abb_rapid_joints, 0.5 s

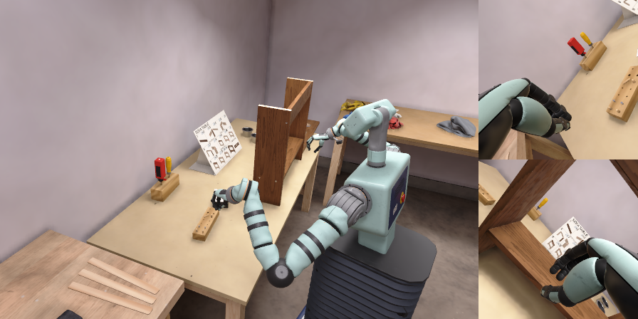R joints 8 70 20 131 92 -78 40, 448 -328 1003, 24 9 -97, 91 33 26, 19, tips 13 24 104, 17 55 105, 3 55 105. L joints 21 58 16 123 80 -98 55, 500 381 1002, 26 0 -97, -97 0 -26, 0, tips 11 -36 104, 18 -42 105, 3 -42 105. Torso joints 209. Base. Camera -178 1199 1787, 52 -71 -47, -80 -60 4
T_ROB_R: MoveAbsJ [7.9,70.4,19.7,130.9,91.7,-77.9,40.1], vmax, fine, tool0;
T_ROB_R: g_MoveTo 18.6;
T_ROB_R: Set_thumb [12.8,23.8,104.5];
T_ROB_R: Set_index [17.5,54.9,104.9];
T_ROB_R: Set_middle [3.1,55.0,104.9];
T_ROB_L: MoveAbsJ [21.2,58.1,16.0,122.8,79.6,-98.4,54.6], vmax, fine, tool0;
T_ROB_L: g_MoveTo 0.0;
T_ROB_L: Set_thumb [11.1,-35.6,104.3];
T_ROB_L: Set_index [18.5,-41.5,105.1];
T_ROB_L: Set_middle [3.3,-41.7,105.2];
Set_torso [209.3];
Set_base [0.0,0.0,0.0];

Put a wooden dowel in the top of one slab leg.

T_ROB_R: MoveAbsJ [7.7,70.1,19.8,130.5,91.8,-77.7,39.4], vmax, fine, tool0;
T_ROB_R: g_MoveTo 18.4;
T_ROB_R: Set_thumb [12.9,24.0,103.8];
T_ROB_R: Set_middle [3.1,54.5,104.8];
T_ROB_L: MoveAbsJ [21.7,58.2,15.4,122.9,79.5,-98.7,55.1], vmax, fine, tool0;
T_ROB_L: Set_thumb [12.1,-38.9,102.5];
T_ROB_L: Set_index [18.1,-39.7,104.4];
T_ROB_L: Set_middle [3.5,-39.9,104.4];
Set_base [-66.3,117.3,6.6];
